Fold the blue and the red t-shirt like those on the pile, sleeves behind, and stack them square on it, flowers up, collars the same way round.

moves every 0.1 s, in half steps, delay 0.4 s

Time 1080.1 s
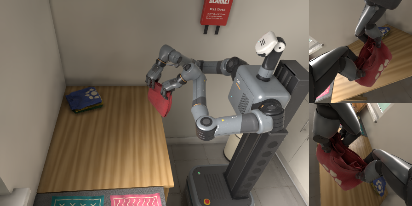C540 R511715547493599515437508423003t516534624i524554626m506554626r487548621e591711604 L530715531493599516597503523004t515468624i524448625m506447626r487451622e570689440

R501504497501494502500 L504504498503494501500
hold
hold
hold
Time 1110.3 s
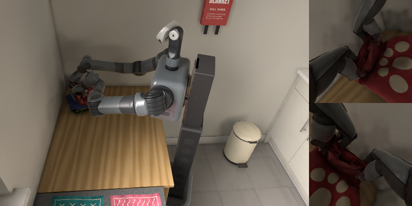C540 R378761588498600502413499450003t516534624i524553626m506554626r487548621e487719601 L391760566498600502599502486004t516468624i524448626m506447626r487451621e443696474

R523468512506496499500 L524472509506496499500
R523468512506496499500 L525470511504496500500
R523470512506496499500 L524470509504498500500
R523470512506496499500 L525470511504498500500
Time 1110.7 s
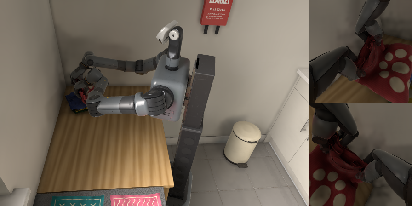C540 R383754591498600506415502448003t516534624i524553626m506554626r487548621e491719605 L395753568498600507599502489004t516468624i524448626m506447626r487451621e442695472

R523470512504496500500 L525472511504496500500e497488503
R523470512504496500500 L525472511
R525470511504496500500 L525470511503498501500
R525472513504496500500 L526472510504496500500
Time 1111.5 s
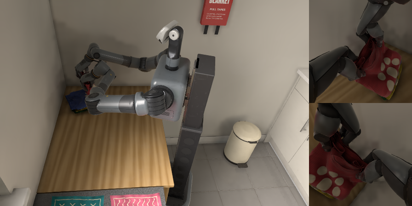C540 R392741595497599514418505443003t516534624i524553626m506554626r487548621e497718612 L406741573497599514600504495004t516468624i524448626m506447626r487451621e441692473

R526470514 L528472514502498499500
R528472514504496498500 L528474514502498499500
R531480515 L531480515502498499500
R531490515502498499500 L533490514502498499500e503494516
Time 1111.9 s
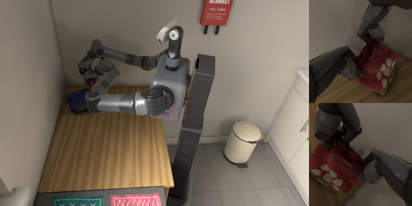C540 R398735598496599516419507441003t516534624i524553626m506554626r487548621e500717615 L412735576496599516600504498004t516468624i524448626m506447626r487451621e441691474

R526504514502498499500 L527504512
R521516512 L520516511
R511526506 L509526505
R500530500499502498500 L497530497499502498500
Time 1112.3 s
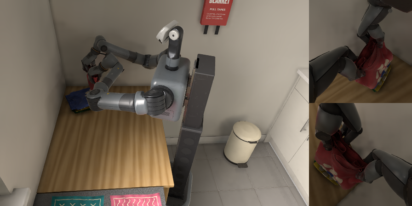C540 R404731601496598518420508440003t516534624i524553626m506554626r487548621e504716619 L418730579496598518600504500004t516468624i524448626m506447626r487451621e442690478

R483524492499504498500 L483524488499504498500
R471518485499504498500 L469518481499504498500
R465512481498504501500 L463516477499504498500
R466514483498504501500 L462516480497506499500
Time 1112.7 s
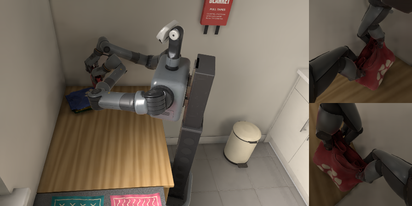C540 R407734603497598518421508440003t516534624i524553626m506554626r487548621e508717620 L421734581496598518600504500004t516468624i524448626m506447626r487451621e443691480

R470516487498504501500 L466518483496506500500
R476520491496504500500 L469520485496504500500
R476522491496504500500 L471524485496504500500e497496488
R475524489496504500500 L471524485496504500500
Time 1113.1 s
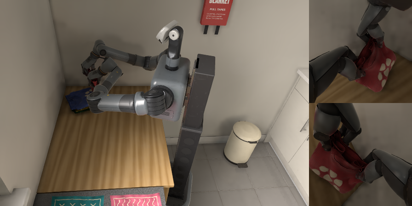C540 R401738599498599516419508442003t516534624i524553626m506554626r487548621e504718617 L415738577498599517600502497004t516468624i524448626m506447626r487451621e442692476

R475524487496504502500 L473524484496504500500
R477524488496504502500 L474528486496504500500
R481522491 L477526488496504500500
R484522494497502499500 L482522489496504500500
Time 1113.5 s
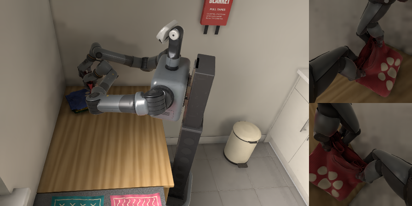C540 R395743597499599513417507444003t516534624i524553626m506554626r487548621e500718614 L408743574498599514600502494004t516468624i524448626m506447626r487451621e441692474

R488516497496502502500 L487518491497504499500
R489510496 L490514492
R495506498500502500500 L494508496
hold
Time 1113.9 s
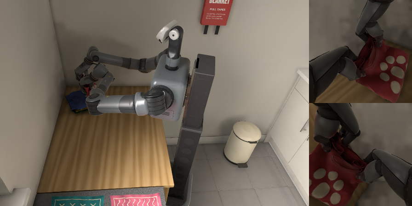C540 R390748594499599511416505446003t516534624i524553626m506554626r487548621e497719611 L403748572499599510600502491004t516468624i524448625m506447626r487451621e441693473

R501498502
hold
hold
hold
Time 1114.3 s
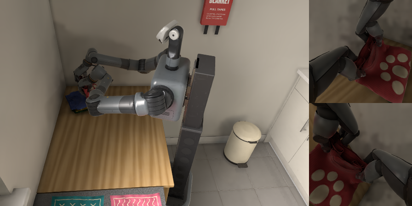C540 R389750593499600509415504447003t516534624i524553626m506554626r487548621e495720609 L401750571499600510600502490004t516468624i524448626m506447626r487451621e442694473

R498502501 L498504496498502501500
R496506500498500501500 L496508495
R492510497 L490512493497502499500
R489514496497502499500 L488516492
R487518495497502499500 L485520491496502500500
R487520495496502502500 L485522491496502500500
R487520495496502502500 L484524490496502500500
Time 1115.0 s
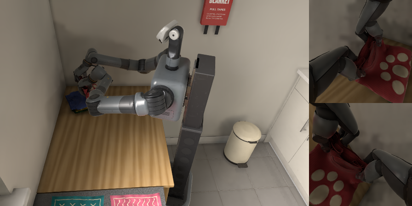C540 R388751593499600509415504447003t516534624i524553626m506554626r487548621e495720609 L401751570499600509599502490004t516468624i524448626m506447626r487451621e442694473

R487522495496502500500 L484524490496502500500
R487522495495502502500 L485524491494504501500
R487522495495502502500 L485526491495504502500
R488522497495502502500 L485526491495504502500
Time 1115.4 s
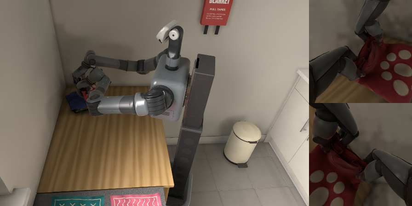C540 R385755592499600506414503448003t516534624i524553626m506554626r487548621e493720607 L398754569499600507599502489004t516468624i524448626m506447626r487451621e442695473

R489522496495504502500 L486524493494504501500e501500508
R490522498 L489522494495502502500e503502507
R493520499496502502500 L490520493496502502500e502504505
R493512499 L493518494
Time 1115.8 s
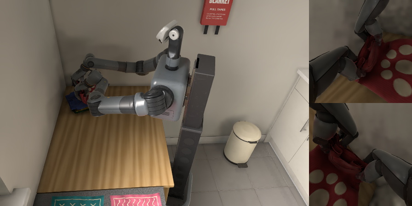C540 R383760591499600503414500450003t516535624i524554626m506554626r487548621e492721604 L395759568498600503599502487004t516468624i524448626m506447626r487451621e443696475

R496510500 L496514495498502501500
hold
L498504496
hold
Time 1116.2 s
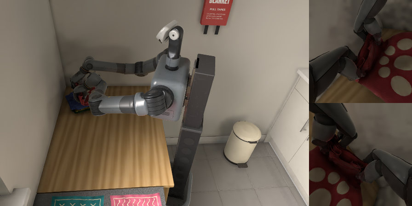C540 R380764590497600499413497451003t516535624i524554626m506554626r487548621e491721602 L392764567497600500599503485004t516468624i524448626m506447626r487451621e443697476

hold
hold
L498502496497500499500
hold
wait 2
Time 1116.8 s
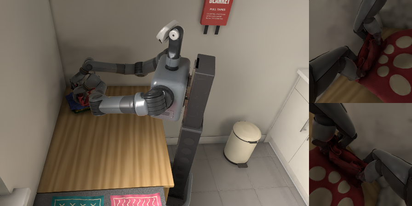C540 R380766590497600499413497451003t516535624i524554626m506554626r487548621e490721602 L392765566497600499599503485004t516468624i524448626m506447626r487451621e444697477

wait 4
R500498500499500503500t505532486i498481492m500488494r500503500 Lt505467486i498519491m500510494r500498500
Rt503514494i500498498m500501497r499507500 L498502496499500503500t502485494i500503498m500498497r499489501
R498498501499500503500t501494499i501512499m500515500r498517500 Lt501504499i501487499m500486500r498478502
Rt501488500i502516499m500513499r498519500 L498502495499500503500t501511500i502483499m500488499r499485500
R497498497497500503500t501485500i502516498m500514498 L495498494497500503500t500514500i502484498m500485499r499493498
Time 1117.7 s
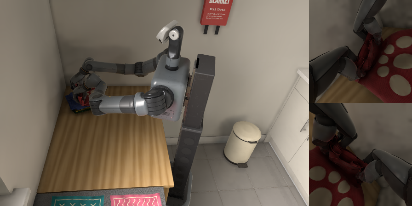C540 R380766590497600499413497451003t516535624i524554626m506554626r487548621e490721602 L391765566497600498599503485004t516468624i524448626m506447626r487451621e444697477

R494494496496500506500m500507499r499509500 L494494496496500506500t500512500i501489499m500492499r500495498
R494494496497500508500t500496500i500503499m500503499 L493492499497502508500t500504500i500497500
R494494496497500508500i500499500 L495494498497502508500t500499500
R494492496496500506500t500503500i500502500r500499500 L494494496496500506500t500496500i500498500r500501500
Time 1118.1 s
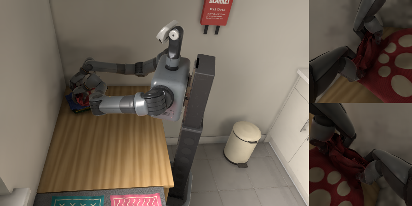C540 R379765590495600498413495451016t517532623i525563625m506565626r486562621e491722602 L391765566495600498599504485016t517469623i525437625m506437625r486434623e444697477

R494492496497500508500t500507499i500500501m500499500r500497500 L493494494496500506500t500492499i500501500m500501500r500503500
R494494496495500509500t500511499i500498500m500498500 L494494496497500508500t500490499i500502500m500502500
R494494496496500506500t501513497i500494499m500497499 L494494496497500508500t501490498i500504499m500503499
R494494496497500508500t501510498r500499500 L494494496495500509500r500501500
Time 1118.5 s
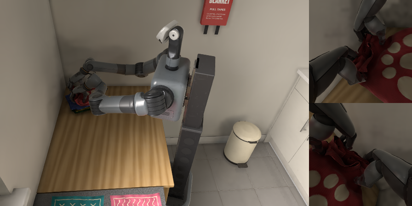C540 R378764589490599496413489452034t517522623i526572624m506572624r485571621e491723602 L390764565490599496598509484034t517479623i526428624m506429624r485430621e444697477

R491496495495500509500t500503500i500498500m500498500r500498500 L491496495495500509500t500498500i500502500m500502500r500502500
R491498495495500509500t499497501i500501500 L491496495497500508500t499502501i500499501m500500501
R491496495497500508500t499495502i500502501r500498500 L491498495497500508500t499504501
R493498494497500508500r500498500 L491498495495500509500m500501500r500502500
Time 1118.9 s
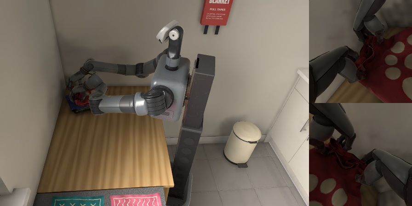C540 R376763588485599493414483452022t517532622i526570624m506570624r486568621e492723601 L388763564485599493598514484023t517469622i526430624m506430624r486432621e444696477

R491498495497500508500t500497501r500498500 L492496497494500507500
R495498498498500505500r500498500 Lt500501501m500501500
L499500498501500502500t500501501
Rt500499500
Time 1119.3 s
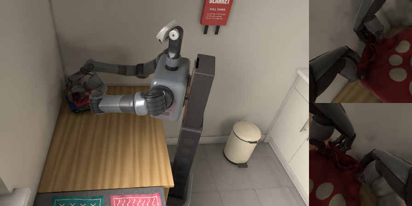C540 R374762587479597490415477452019t517533622i526569624m506568624r486566621e493724601 L386762563479597490597519483022t517469623i526430624m506431624r486434621e444696478

Lr500501500
Rt500499500
hold
R499500498
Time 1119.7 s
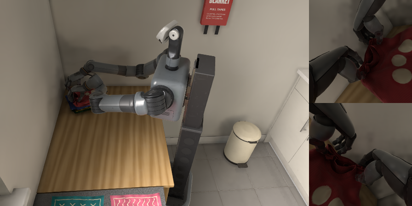C540 R373762586475596488416472453022t517530623i526570624m506568624r486564621e493725600 L385762563475596488596522483024t517471623i526430625m506432624r486436621e444696478

hold
Lt500506500m500497500r499493500
Rt500494500i500501500m500503500r499507500
hold
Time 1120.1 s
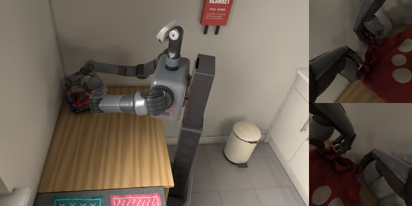C540 R373762586475596488416472453023t517529623i526570624m506568624r486564621e493725600 L385762562475596488596523483024t517471624i526430625m506432624r486436621e444696478

hold
Lr500499500
hold
hold
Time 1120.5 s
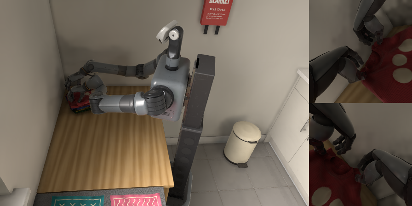C540 R373762586475596488416472453024t517528623i526570624m506568624r486565621e493725600 L385762562475596488596523483029t517475624i526430625m506430624r486432621e444696478

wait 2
R502494499499500498500 L500492500
R502486499501500497500 L503484501501500497500
R502476499505500496500 L504476500504500494500
R504468498506500493500 L504470500506500493500e490480487
R504462500507500490500 L506464499507500490500
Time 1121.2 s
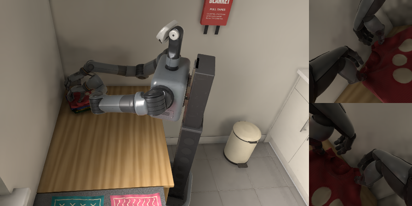C540 R373762586475596488416473453031t517524623i526571624m506571624r485571621e493725600 L385762562475596488596523483031t517477624i526430625m506429624r485429621e444696478

R504458500508500490500 L507458501508500490500
R506456499508500490500 L507456501508500490500
R508456499508500490500 L509456500508500490500
R508462499508500490500 L511462500507500490500
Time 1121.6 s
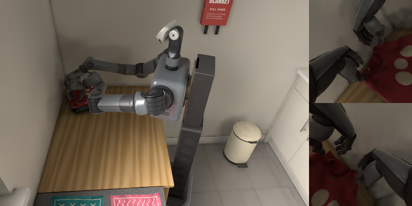C540 R373756586479597491415478452031t517524623i526571624m506571624r485571621e492723601 L386756563479597491597519484031t517477624i526430625m506429624r485429621e442694476

R506466499507500492500 L508468499507500492500
R504476498504500494500 L506476499506500493500
R504482498502500495500 L504482498
L503490501501500497500
